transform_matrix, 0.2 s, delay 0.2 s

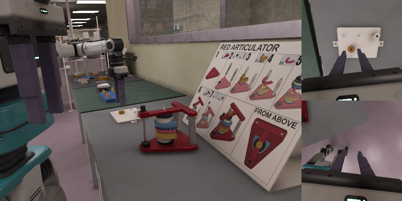R 345 -275 1139, 0 0 -100, -3 -100 0, 43. L 294 402 973, 0 0 -100, 58 -81 0, 40. Base. Camera 557 -610 1238, -11 96 -25, 99 10 -7
right matrix: 1.000 -0.029 -0.003 0.345 -0.029 -1.000 -0.002 -0.275 -0.003 0.002 -1.000 1.139; gripper: 0.043
left matrix: 0.813 0.582 0.000 0.294 0.582 -0.813 -0.004 0.402 -0.003 0.003 -1.000 0.973; gripper: 0.040
base: 0.000 0.000 0.000

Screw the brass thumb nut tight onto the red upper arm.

right matrix: 1.000 -0.029 -0.001 0.345 -0.029 -1.000 -0.003 -0.275 -0.001 0.003 -1.000 1.138
left matrix: 0.811 0.585 -0.001 0.294 0.585 -0.811 0.000 0.404 -0.001 -0.001 -1.000 0.965
